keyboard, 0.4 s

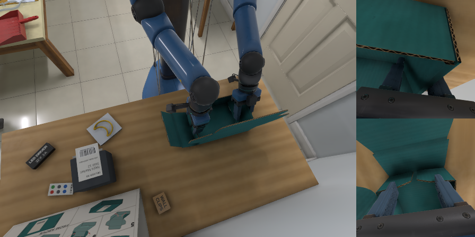R 93 617 222, 1 100 -2, -28 2 96, 72. L 306 658 269, 15 85 -50, 96 0 28, 44. Base. Camera 699, 5 93 35, 100 -6 0

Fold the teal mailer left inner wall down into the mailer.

L> d8 f3 w3 x10
